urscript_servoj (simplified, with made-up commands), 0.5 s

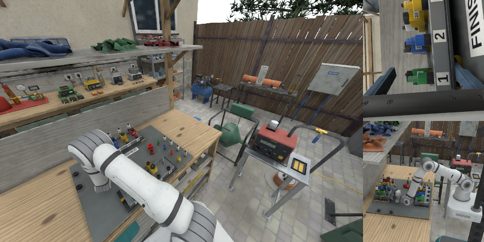R joints -28 58 106 44 -79 79, 717 170 90, 96 -27 2, 2 -1 -100, 109. Torso joints 540. Base. Camera -6 98 728, 65 -49 -58, -60 -80 0
servoj([-0.4803, 1.0106, 1.8475, 0.7697, -1.3859, 1.3733])
rq_move(2)
set_torso([0.540])
set_base([0.000, 0.000, 0.0000])

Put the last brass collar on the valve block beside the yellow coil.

servoj([-0.5125, 1.0091, 1.8448, 0.8777, -1.3919, 1.3527])
rq_move(1)
set_base([0.000, 0.000, -0.0001])
